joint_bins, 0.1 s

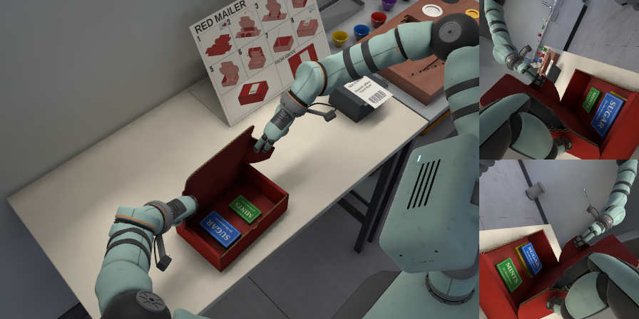R joints 126 63 -131 99 -3 35 58, 539 -127 164, 30 17 -94, -10 98 15, 0, tips 11 33 103, 17 41 103, 4 49 105. L joints 128 61 -135 99 5 34 53, 540 126 163, 30 -17 -94, 9 98 -15, 0, tips 11 -33 103, 18 -40 104, 5 -50 105. Torso joints 212. Base. Camera 55 438 1116, 42 -42 -80, -72 -70 -1

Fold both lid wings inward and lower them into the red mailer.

128 128 128 128 128 128 128 0 128 128 128 128 128 128 128 128 128 128 128 128 128 128 128 128 0 128 128 128 128 128 128 128 128 128 128 128 128 128
